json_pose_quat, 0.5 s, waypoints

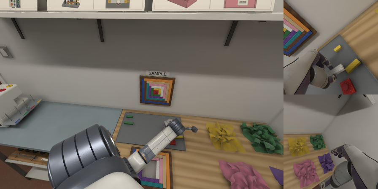R 595 34 522, 0 0 -100, 100 0 0, 96, tips 15 -12 123, 21 106 124, 4 106 125, -13 107 122, -28 104 102. L 531 412 59, 2 5 -100, -62 -78 -5, 4, tips 15 -34 124, 16 -62 125, 7 -43 66, -9 -40 59, -21 -40 53. Base. Camera 96 75 738, 42 70 -58, 86 -52 0
{"right": {"position": [0.595, 0.034, 0.522], "rotation": [0.001, -0.707, -0.707, 0.000], "gripper": 0.096, "thumb": [0.015, -0.012, 0.123], "index": [0.021, 0.106, 0.124], "middle": [0.004, 0.106, 0.125], "ring": [-0.013, 0.107, 0.122], "little": [-0.028, 0.104, 0.102]}, "left": {"position": [0.531, 0.412, 0.059], "rotation": [0.027, -0.944, 0.328, -0.002], "gripper": 0.004, "thumb": [0.015, -0.034, 0.124], "index": [0.016, -0.062, 0.125], "middle": [0.007, -0.043, 0.066], "ring": [-0.009, -0.040, 0.059], "little": [-0.021, -0.040, 0.053]}, "base": [0.000, 0.000, 0.000]}

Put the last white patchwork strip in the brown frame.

{"right": {"position": [0.595, 0.035, 0.522], "rotation": [0.000, -0.707, -0.707, 0.000]}, "left": {"position": [0.413, 0.369, 0.062], "rotation": [0.028, -0.944, 0.328, 0.012], "gripper": 0.000, "thumb": [0.017, -0.044, 0.120], "index": [0.017, -0.051, 0.121], "middle": [0.007, -0.044, 0.064], "ring": [-0.010, -0.042, 0.057], "little": [-0.021, -0.041, 0.052]}}
